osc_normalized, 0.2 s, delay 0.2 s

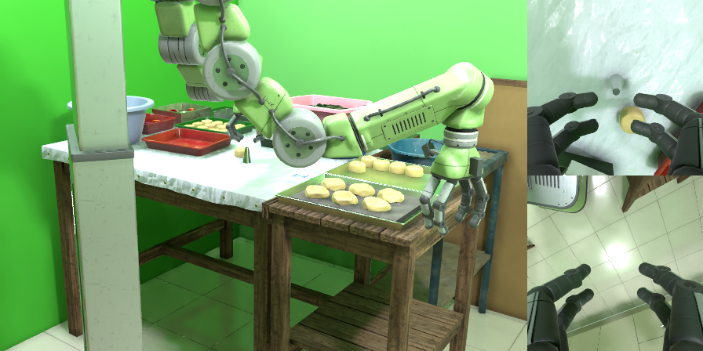R 498 -350 115, 0 0 -100, 98 18 0, 60, tips 18 -38 147, 18 38 147, -18 38 147, -18 -38 147. L 392 590 65, 0 0 -100, -86 50 0, 39, tips 18 28 131, 18 -27 131, -18 -28 131, -18 27 131. Base. Camera -200 -1279 530, 31 91 -28, 95 -32 1

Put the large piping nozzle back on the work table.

[0.000, 0.000, 0.000, 0.000, 0.000, 0.000, 0.05, 0.000, 0.000, 0.000, 0.000, 0.000, 0.000, 0.000, 0.000, 0.000, 0.000, 0.000, 0.000, -0.131, -0.160, 0.130, 0.000, 0.000, 0.000, 0.37, 0.000, 0.000, 0.000, 0.000, 0.000, 0.000, 0.000, 0.000, 0.000, 0.000, 0.000, 0.000, 0.000, 0.000, 0.000]
